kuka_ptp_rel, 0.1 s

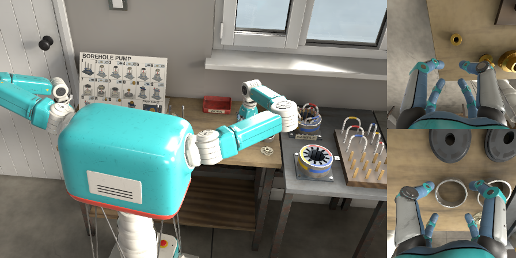R joints 81 70 -83 91 -85 75 -17, 513 -358 55, 1 1 -100, -58 -82 -1, 86, tips 0 -49 123, 49 0 123, 0 50 123, -49 0 123. L joints 81 109 -96 138 -91 65 6, 287 418 60, -1 0 -100, 79 -62 0, 42, tips 0 28 123, 27 0 123, 0 -28 123, -27 0 123. Torso joints 323. Camera -933 -469 1247, 74 18 -65, 25 -97 2

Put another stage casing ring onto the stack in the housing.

R: PTP_REL {A1 -0.82, A2 -0.48, A3 -0.25, A4 -0.29, A5 -0.58, A6 -0.90, A7 0.06}
R: GRIP(86.3)
L: GRIP(42.4)
